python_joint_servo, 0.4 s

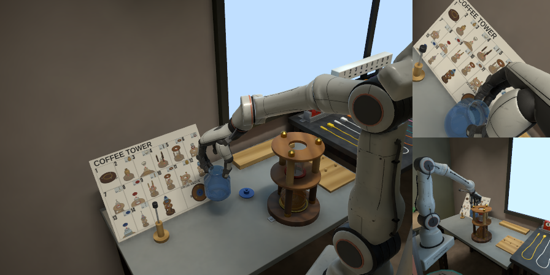R joints 14 -2 120 15 32 -43, 586 -71 200, 0 0 -100, 100 6 0, 49, tips 22 30 177, 33 100 178, 9 100 178, -14 60 80, -31 59 72. Torso joints 396. Base. Camera -84 663 935, 59 -62 -52, -75 -66 -7
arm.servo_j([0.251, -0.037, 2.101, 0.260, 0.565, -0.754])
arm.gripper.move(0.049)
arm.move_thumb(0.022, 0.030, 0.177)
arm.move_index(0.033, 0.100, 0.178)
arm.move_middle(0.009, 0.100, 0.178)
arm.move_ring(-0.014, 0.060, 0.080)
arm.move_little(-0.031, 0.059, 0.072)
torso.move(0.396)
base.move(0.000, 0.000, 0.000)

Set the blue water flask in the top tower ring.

arm.servo_j([0.195, -0.141, 1.995, -0.247, 0.751, -0.122])
arm.gripper.move(0.034)
arm.move_thumb(0.023, 0.045, 0.174)
arm.move_index(0.033, 0.093, 0.177)
arm.move_middle(0.009, 0.092, 0.175)
arm.move_ring(-0.015, 0.061, 0.080)
arm.move_little(-0.030, 0.059, 0.072)
